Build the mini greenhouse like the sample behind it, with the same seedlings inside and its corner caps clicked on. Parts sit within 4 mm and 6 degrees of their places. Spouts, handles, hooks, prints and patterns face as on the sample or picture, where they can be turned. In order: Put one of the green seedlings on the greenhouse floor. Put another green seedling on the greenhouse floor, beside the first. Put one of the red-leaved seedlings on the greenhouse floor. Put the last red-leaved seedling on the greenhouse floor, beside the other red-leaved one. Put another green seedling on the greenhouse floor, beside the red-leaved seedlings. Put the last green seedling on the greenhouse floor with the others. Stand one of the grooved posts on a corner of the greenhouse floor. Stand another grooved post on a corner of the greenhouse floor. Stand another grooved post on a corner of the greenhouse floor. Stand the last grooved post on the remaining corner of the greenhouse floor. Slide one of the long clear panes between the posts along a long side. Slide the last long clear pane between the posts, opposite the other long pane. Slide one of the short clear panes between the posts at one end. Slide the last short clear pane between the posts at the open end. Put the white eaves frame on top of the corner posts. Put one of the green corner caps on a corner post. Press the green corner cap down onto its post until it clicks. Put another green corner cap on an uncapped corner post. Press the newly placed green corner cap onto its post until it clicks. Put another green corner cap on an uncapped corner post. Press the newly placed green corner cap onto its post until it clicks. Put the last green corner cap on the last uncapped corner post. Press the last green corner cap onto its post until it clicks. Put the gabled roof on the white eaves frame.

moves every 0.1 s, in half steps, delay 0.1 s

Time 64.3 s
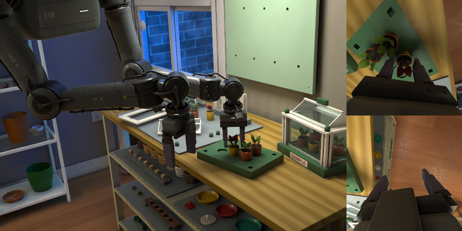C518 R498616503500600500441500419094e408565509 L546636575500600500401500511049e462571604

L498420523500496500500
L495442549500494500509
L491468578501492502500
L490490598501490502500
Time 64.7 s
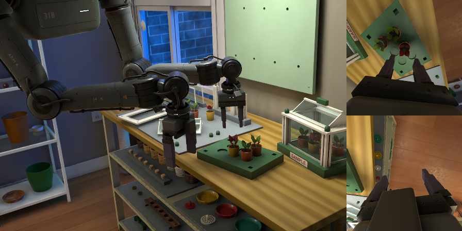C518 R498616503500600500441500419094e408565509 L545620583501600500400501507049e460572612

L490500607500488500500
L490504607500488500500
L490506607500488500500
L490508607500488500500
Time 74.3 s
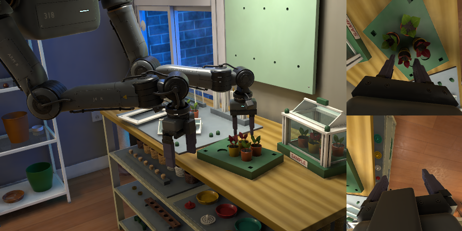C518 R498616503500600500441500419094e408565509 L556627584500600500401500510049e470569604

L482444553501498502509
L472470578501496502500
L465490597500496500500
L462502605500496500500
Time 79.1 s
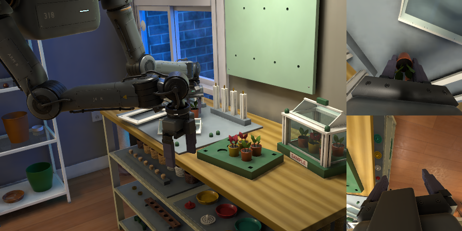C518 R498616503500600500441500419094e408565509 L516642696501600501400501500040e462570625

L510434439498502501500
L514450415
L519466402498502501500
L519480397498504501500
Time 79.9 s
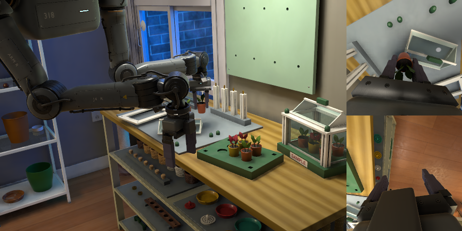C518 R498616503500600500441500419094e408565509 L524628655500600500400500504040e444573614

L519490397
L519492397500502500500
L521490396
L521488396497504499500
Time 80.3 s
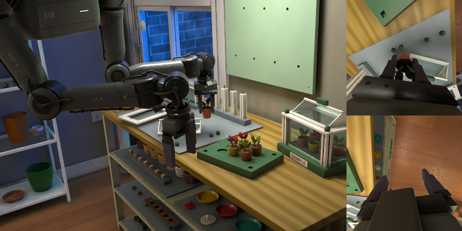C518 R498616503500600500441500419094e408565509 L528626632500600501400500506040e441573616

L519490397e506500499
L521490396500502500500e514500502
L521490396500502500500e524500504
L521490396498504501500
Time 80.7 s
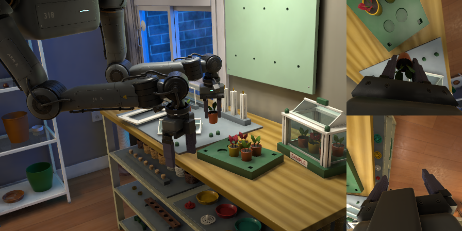C518 R498616503500600500441500419094e408565509 L532624609500600501400500508040e444572617

L519494397
L518504409499502498500
L515518426499502498500
L508544456
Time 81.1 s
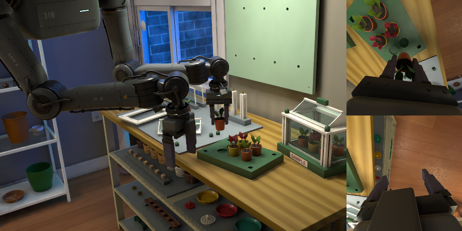C518 R498616503500600500441500419094e408565509 L536625589500600500401500510040e452572614

L503564483
L498566496
L500554500
L501530502
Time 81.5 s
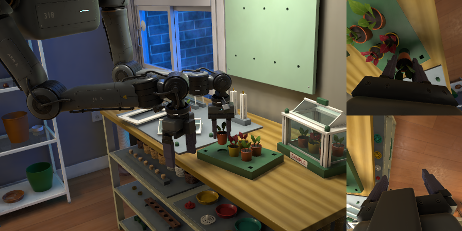C518 R498616503500600500441500419094e408565509 L537638586500600500401500510040e451573607

L501508502
hold
hold
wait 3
L499512498
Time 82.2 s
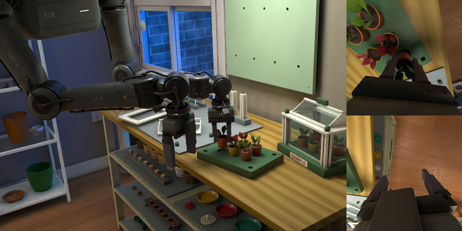C518 R498616503500600500441500419094e408565509 L537639586500600500401500510040e451572606

L499526498
L497528499
L498520501
L500512500
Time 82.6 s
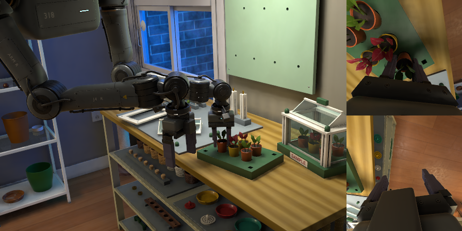C518 R498616503500600500441500419094e408565509 L536645586500600500401500510040e451572604

hold
L500500500
hold
L500500500500500500510
L500500500500500500509
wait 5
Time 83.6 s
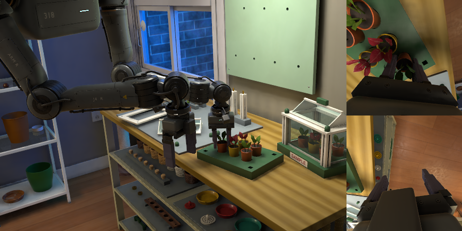C518 R498616503500600500441500419094e408565509 L536645586500600500401500510040e451572604

hold
hold
hold
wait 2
L500470500
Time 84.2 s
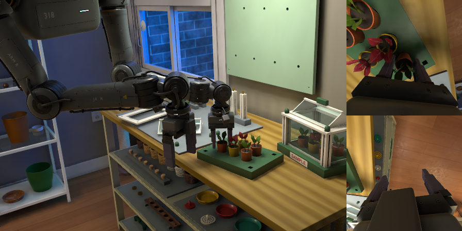C518 R498616503500600500441500419094e408565509 L536645586500600500401500510049e451572604

L500438500
L501414502
L500404504
L494420525
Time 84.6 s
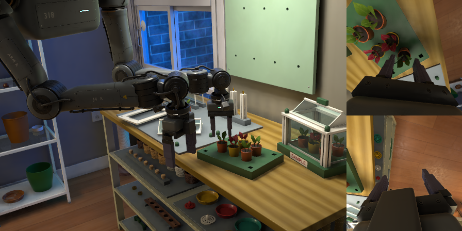C518 R498616503500600500441500419094e408565509 L536628587501600500401501510049e452573613

L489442550501498502509
L483468579
L479488599500496500500
L476500605500496500500
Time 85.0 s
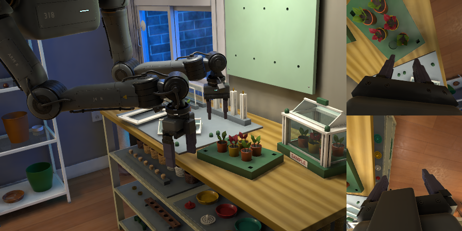C518 R498616503500600500441500419094e408565509 L533619603500600500400500508049e447572620

L477506607500496500500
L479506608500496500500
L477506607501496502500
L476506605501496502500
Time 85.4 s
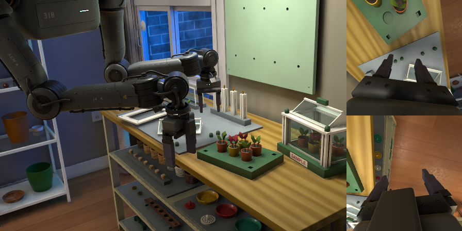C518 R498616503500600500441500419094e408565509 L527620627500600499400500505058e440572618

L477506607502496499500
L478506606502496499500
L478506606501496502500
L478504606501494502500
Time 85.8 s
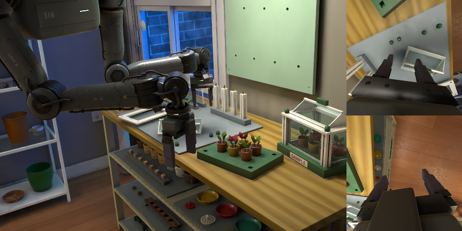C518 R498616503500600500441500419094e408565509 L522622651500600499400500502058e441572616

L478504606
L478506606502496499500
L477506607502496499500
L477504607502496499500
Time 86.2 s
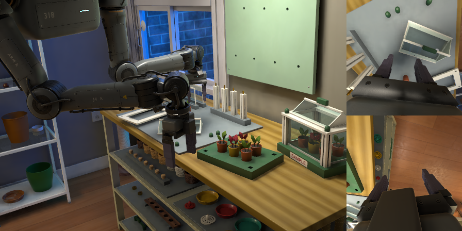C518 R498616503500600500441500419094e408565509 L517623674500600500400500499058e448572619

L477504607502496499500
L477506607501496502500
L478506606501496502500
L479510604502496499500
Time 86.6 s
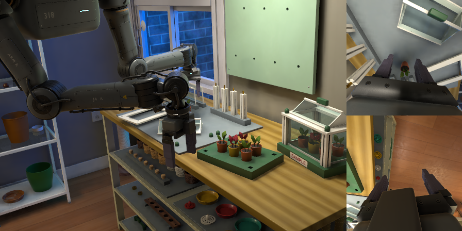C518 R498616503500600500441500419094e408565509 L512624698500600500400500496058e457570628

L479520593502496499500
L486532562
L493536532
L498524510
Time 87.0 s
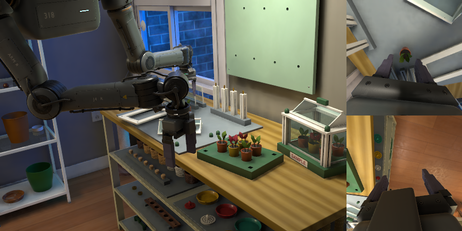C518 R498616503500600500441500419094e408565509 L508630713500600500400500494058e463567636

hold
hold
hold
hold
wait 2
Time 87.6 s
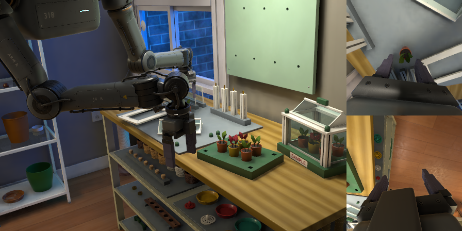C518 R498616503500600500441500419094e408565509 L508631713500600500400500494058e464567636

L497506499500508500500
L496512500500516500500
L496520500500518500500
L496528502500516500500
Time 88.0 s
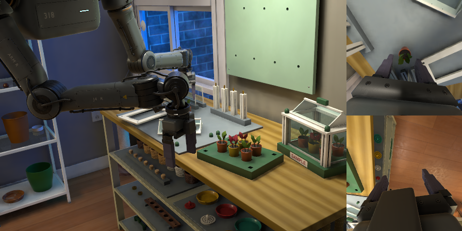C518 R498616503500600500441500419094e408565509 L508634713500600500400500503058e463567636

L498546501
L500562500500502500500
L499558498
L500542500
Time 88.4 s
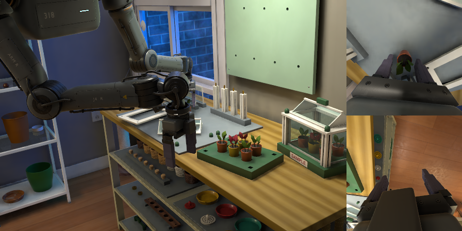C518 R498616503500600500441500419094e408565509 L507646713500600500400500507058e466566637

L500520500
L500506500
hold
L500500500500500500478
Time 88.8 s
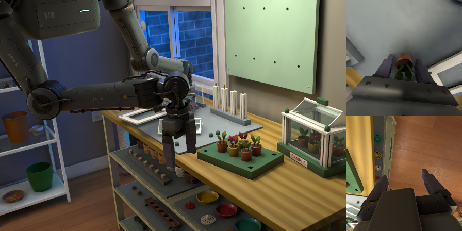C518 R498616503500600500441500419094e408565509 L507649713500600500400500507058e467566638

hold
hold
hold
hold
hold
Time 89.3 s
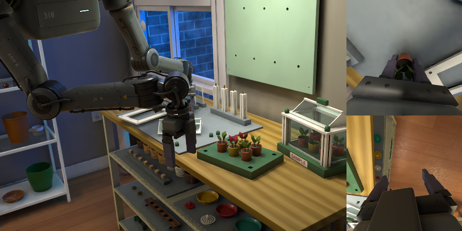C518 R498616503500600500441500419094e408565509 L507649713500600500400500507040e467566638

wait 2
L501472497
L504444489
L512436465
L521442438
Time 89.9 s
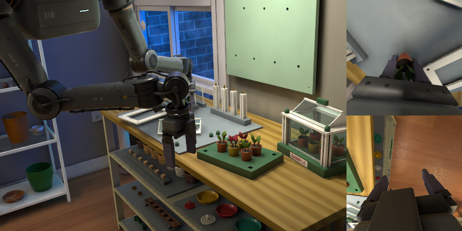C518 R498616503500600500441500419094e408565509 L508640711500600501400500507040e463568633

L528458415
L531474405
L533484399498502501500
L533488399
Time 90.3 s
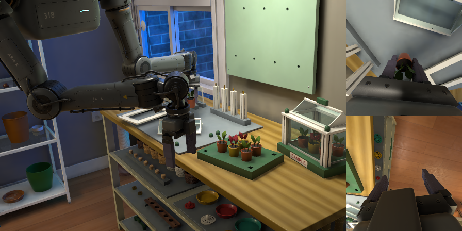C518 R498616503500600500441500419094e408565509 L514632692500600501400500507040e456571623

L533490399
L533490399
L533490399
L532490402499502498500
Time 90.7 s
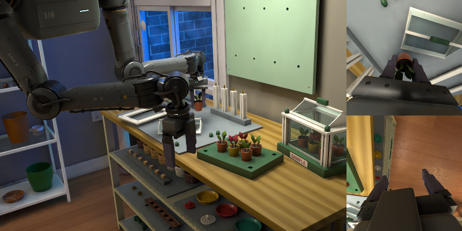C518 R498616503500600500441500419094e408565509 L522630670500600500400500508040e450572617

L534488401
L533488399
L534490401
L534490401
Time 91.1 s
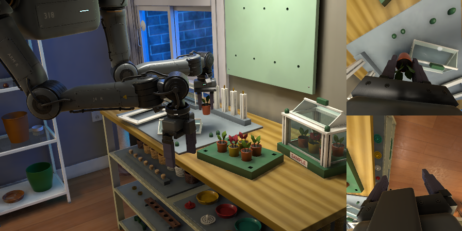C518 R498616503500600500441500419094e408565509 L529627647500600500400500509040e447573616

L534488401
L533488399500502500500
L534488401
L532490402
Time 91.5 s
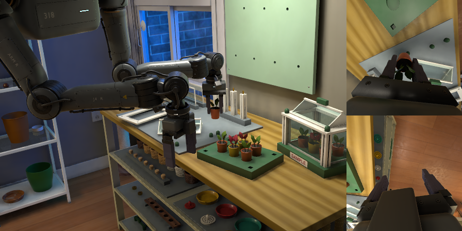C518 R498616503500600500441500419094e408565509 L537625625500600501400500510040e450572618

L534490401
L532492402
L529502413
L524518426498502501500
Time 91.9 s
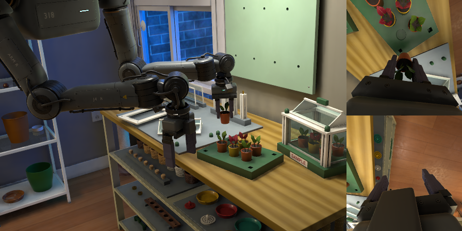C518 R498616503500600500441500419094e408565509 L544623603500600501400500510040e459572615

L514544455
L506564484
L499566498
L500552500
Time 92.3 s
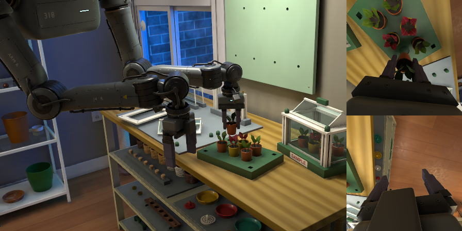C518 R498616503500600500441500419094e408565509 L547634595499600500401499510040e461571606

L502530499
hold
L499500503
hold
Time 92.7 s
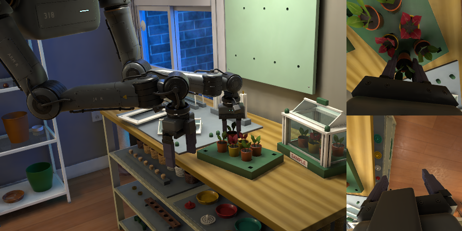C518 R498616503500600500441500419094e408565509 L547639595500600500401500511040e461571604

hold
hold
hold
L499512498e496502500
L499526498
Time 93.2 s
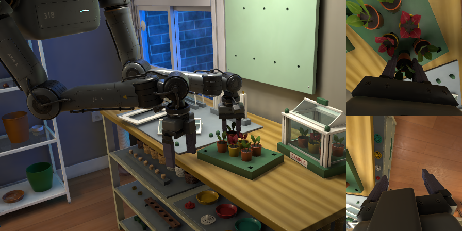C518 R498616503500600500441500419094e408565509 L547640595500600500401500511040e461571604

L498528501
L500520500
L502510499
hold
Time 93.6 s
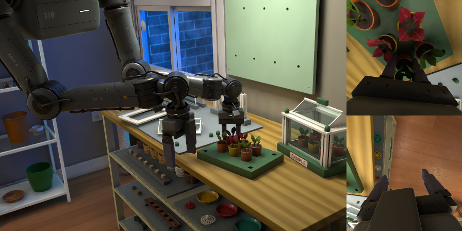C518 R498616503500600500441500419094e408566509 L547645595500600500401500511040e461571602

L500500500
hold
L498500501500500500510
L500500500500500500509
L500500500
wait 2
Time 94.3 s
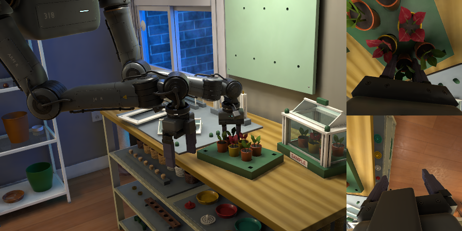C518 R498616503500600500441500419094e408566509 L547645595500600500401500511050e461571602

hold
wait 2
L500472500
L501440502
L504416503
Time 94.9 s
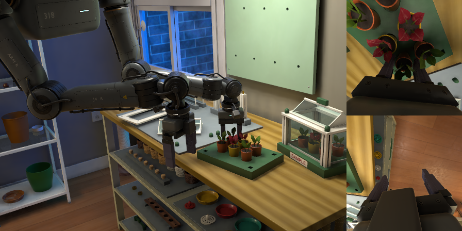C518 R498616503500600500441500419094e408566509 L547641595500600500401500511049e460571605

L502408504500498500500
L505414520500494500500
L514430542500490500492
L524450568500484500500
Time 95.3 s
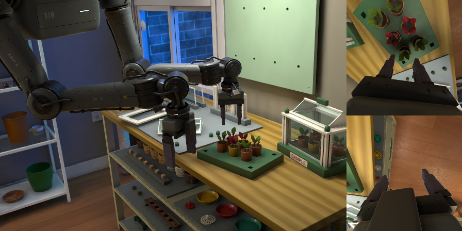C518 R498616503500600500441500419094e408566509 L548622598501600500400501508049e462571615

L530466588499478503500
L532478598499476503500
L535484599500476500500
L533486600502476499500
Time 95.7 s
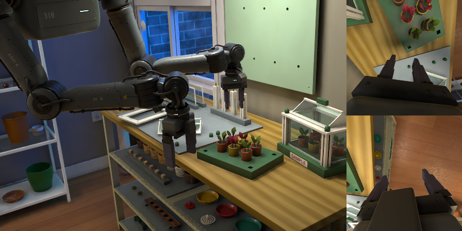C518 R498616503500600500441500419094e408566509 L554615618499600499400499491041e469569620

L532486598502474499500
L534484597502474499500
L533484600500476500500
L533484600500476500500
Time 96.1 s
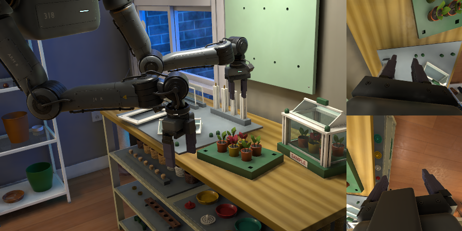C518 R498616503500600500441500419094e408566509 L562611640500600500404500472041e478565624

L533486600502476499500
L534490597502476499500
L530496590502478499500
L523512565502484499500
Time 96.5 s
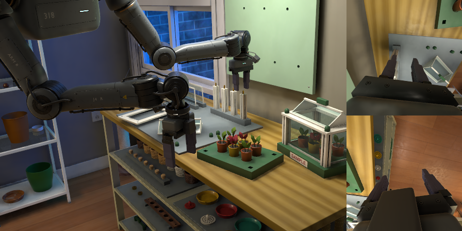C518 R498616503500600500441500419094e408566509 L569609662500600500411500454041e490558630

L511526537500490500500
L504520513
L502506504
L500500500502500499500
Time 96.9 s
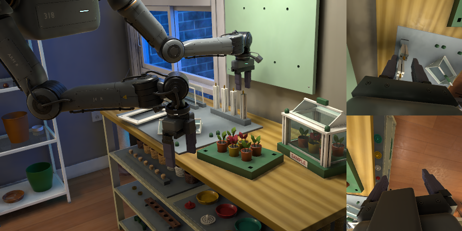C518 R498616503500600500441500419094e408566509 L571612669500600499414499449041e493555630

hold
hold
hold
hold
L500526500500508500500
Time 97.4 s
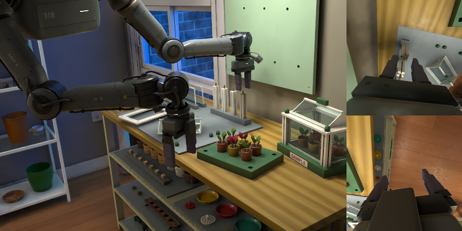C518 R498616503500600500441500419094e408566509 L571612669500600500414500449041e493556630

L502556499500516500500
L501578497500520500500
L499584498500518500500
L499570498500510500500
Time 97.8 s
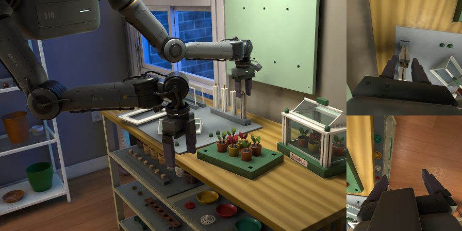C518 R498616503500600500441500419094e408566509 L571626669500600500409500459041e496554627

L500546500
L501522502
hold
hold
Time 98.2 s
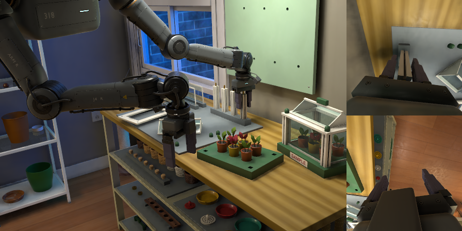C518 R498616503500600500441500419094e408566509 L571635669500600500408500462041e498553627

L500500500500500500460
hold
hold
hold
hold
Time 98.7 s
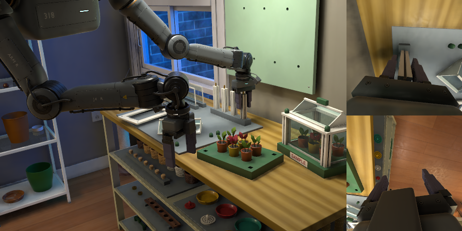C518 R498616503500600500441500419094e408566509 L571635669500600500408500462028e498553627

hold
hold
hold
L500470500
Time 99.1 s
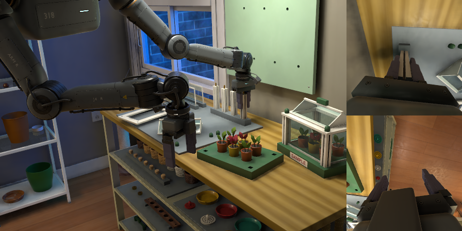C518 R498616503500600500441500419094e408566509 L571635669500600500408500462027e498553627

L501440497
L498428487
L497428470500498500500
L493442439500494500500
